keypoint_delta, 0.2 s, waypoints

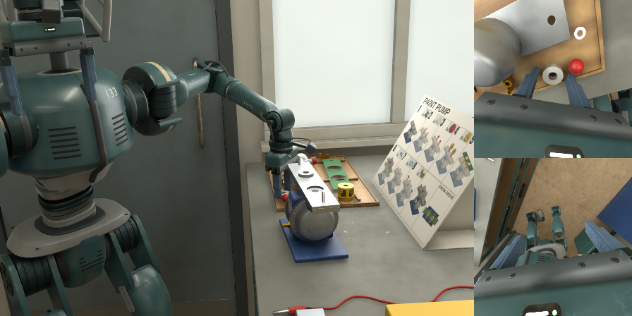R -293 132 748, 0 100 0, -71 0 -70, 110. L 102 531 1294, 0 100 0, -55 0 -83, 50. Base. Camera 558, -2 31 95, 100 6 0

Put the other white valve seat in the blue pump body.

L500500500512499519487499480 B500500500
